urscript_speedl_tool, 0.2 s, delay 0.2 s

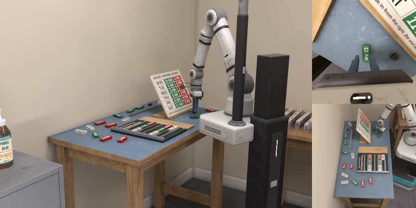R 245 609 2372, -1 100 0, -19 -1 98, 29. Base. Camera 669, 0 24 97, 100 0 0

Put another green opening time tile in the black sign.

speedl(in_tool([-0.001, 0.002, -0.001, 0.00, 0.00, 0.00]), a=5)
rq_move(188)
set_base([0.000, 0.000, 0.00])
